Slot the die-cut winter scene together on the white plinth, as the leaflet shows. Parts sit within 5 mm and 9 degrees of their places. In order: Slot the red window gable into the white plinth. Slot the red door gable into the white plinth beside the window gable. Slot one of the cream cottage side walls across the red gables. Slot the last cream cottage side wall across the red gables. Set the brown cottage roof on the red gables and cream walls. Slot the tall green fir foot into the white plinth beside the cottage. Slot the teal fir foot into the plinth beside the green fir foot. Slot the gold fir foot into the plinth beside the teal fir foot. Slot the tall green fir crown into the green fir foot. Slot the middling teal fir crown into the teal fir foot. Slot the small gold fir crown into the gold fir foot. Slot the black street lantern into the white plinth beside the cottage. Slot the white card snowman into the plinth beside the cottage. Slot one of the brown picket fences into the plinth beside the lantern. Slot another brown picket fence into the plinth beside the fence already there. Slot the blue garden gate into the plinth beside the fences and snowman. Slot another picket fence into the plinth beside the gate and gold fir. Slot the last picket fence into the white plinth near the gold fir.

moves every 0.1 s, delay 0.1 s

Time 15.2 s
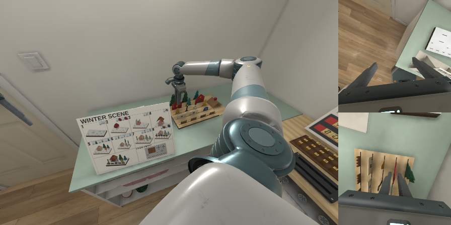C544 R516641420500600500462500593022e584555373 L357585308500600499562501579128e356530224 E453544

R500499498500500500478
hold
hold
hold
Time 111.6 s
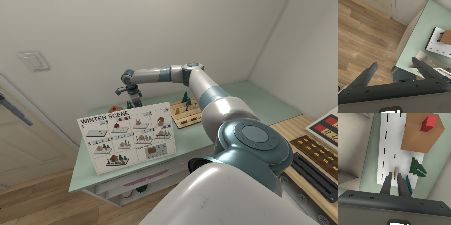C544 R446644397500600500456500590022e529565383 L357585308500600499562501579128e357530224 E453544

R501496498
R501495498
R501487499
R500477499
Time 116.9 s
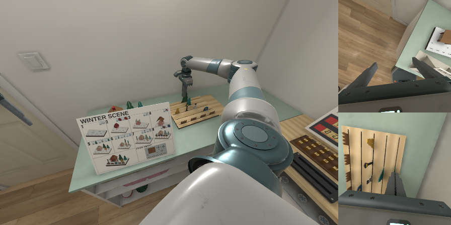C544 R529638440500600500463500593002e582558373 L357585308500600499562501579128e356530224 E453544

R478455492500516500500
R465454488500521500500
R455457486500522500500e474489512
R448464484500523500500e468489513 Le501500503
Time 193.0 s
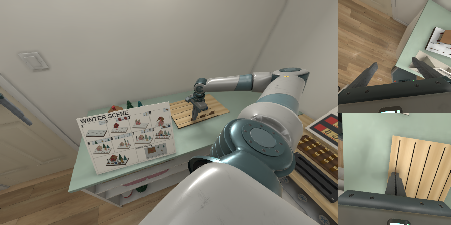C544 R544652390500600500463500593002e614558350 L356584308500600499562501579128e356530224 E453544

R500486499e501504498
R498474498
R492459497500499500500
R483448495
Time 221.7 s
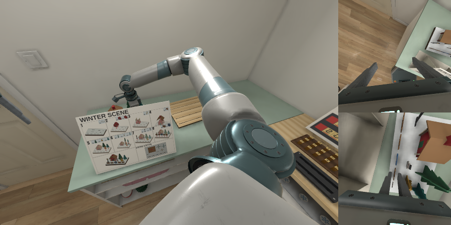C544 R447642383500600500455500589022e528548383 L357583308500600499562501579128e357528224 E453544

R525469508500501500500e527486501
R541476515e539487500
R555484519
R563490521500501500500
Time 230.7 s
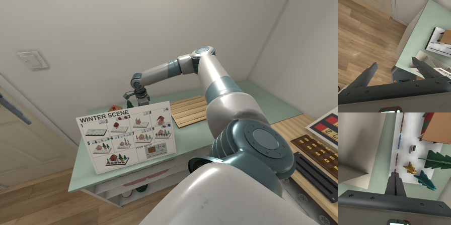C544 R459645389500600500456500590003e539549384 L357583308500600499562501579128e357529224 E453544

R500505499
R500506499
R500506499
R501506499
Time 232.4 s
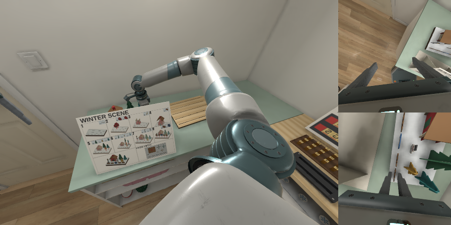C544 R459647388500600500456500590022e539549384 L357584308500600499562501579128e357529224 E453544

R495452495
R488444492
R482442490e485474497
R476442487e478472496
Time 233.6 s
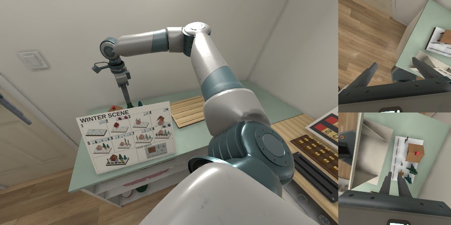C544 R440603379500600500456500590022e526527380 L357584308500600499562501579128e357529224 E453544

hold
hold
hold
R500499499
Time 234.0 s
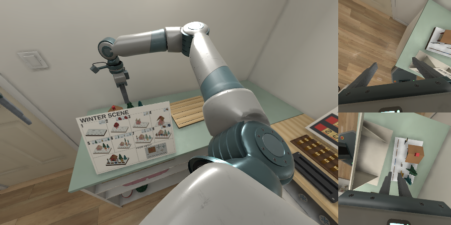C544 R440603379500600500456500590022e525528380 L357583308500600499562501579128e357529224 E453544

hold
hold
hold
hold
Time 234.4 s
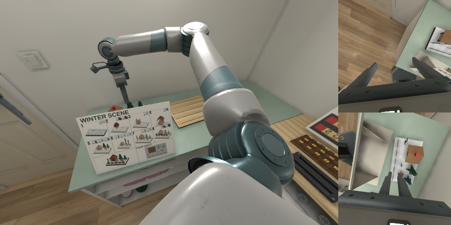C544 R439603379500600500455500590022e525528380 L357583308500600499562501579128e357529224 E453544

hold
hold
hold
hold
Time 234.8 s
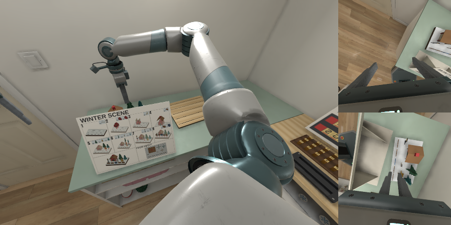C544 R439603379500600500455500590022e525528380 L357583308500600499562501579128e357529224 E453544

done
